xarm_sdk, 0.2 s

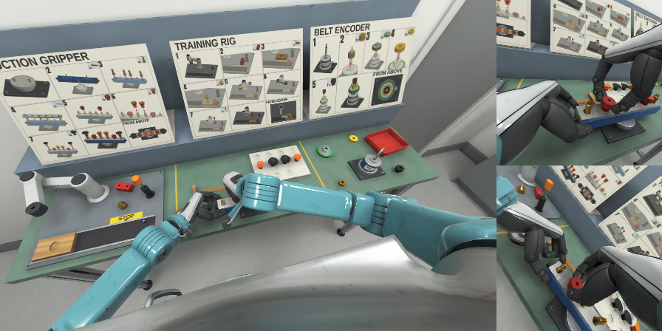R 368 -44 83, 0 0 -100, 96 27 0, 20, tips 15 28 124, 21 64 125, 4 64 125. L 367 4 45, 0 -79 -62, -100 -1 0, 17, tips 15 -25 124, 14 -69 125, 6 -45 63. Base. Head -14 54. Camera 106 -18 616, 56 -14 -81, -25 -97 0
right.set_servo_cartesian([367.7, -44.5, 83.2, 179.9, 0.1, 105.9])
right.set_gripper_position(180)
right.move_thumb(15.2, 28.4, 124.0)
right.move_index(21.4, 63.6, 124.9)
right.move_middle(3.8, 63.7, 125.1)
left.set_servo_cartesian([367.3, 4.0, 45.1, 179.7, -51.9, -89.4])
left.set_gripper_position(148)
left.move_thumb(15.0, -25.4, 123.8)
left.move_index(14.4, -69.4, 125.2)
left.move_middle(6.4, -44.8, 62.7)
base.move(0.0, 0.0, 0.0)
head.move(-14.3, 54.4)

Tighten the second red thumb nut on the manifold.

right.set_servo_cartesian([368.4, -43.8, 83.4, 179.9, 0.1, 90.4])
right.set_gripper_position(36)
right.move_thumb(17.9, 55.7, 114.1)
right.move_index(20.3, 46.7, 119.0)
right.move_middle(4.8, 57.5, 122.1)
left.set_servo_cartesian([367.0, 4.2, 45.1, 179.6, -52.0, -89.4])
left.set_gripper_position(11)
left.move_thumb(18.5, -60.5, 109.8)
left.move_index(21.0, -33.1, 109.4)
left.move_middle(6.4, -44.9, 62.7)
